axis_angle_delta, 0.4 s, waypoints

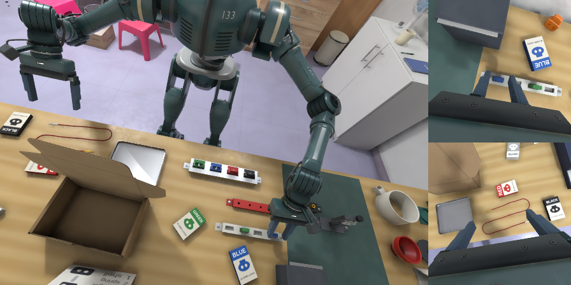R 458 -358 181, 50 4 -87, 7 -100 0, 110. L 642 383 51, 52 3 -86, 6 -100 0, 39. Base. Camera 776 89 676, -54 5 -84, -19 97 18

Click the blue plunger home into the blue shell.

right position: 0.0 0.0 0.0
left position: 0.1 0.0 -1.5; rotation: 0.98 0.12 -0.14 0.4
base: 0.0 0.0 0.0
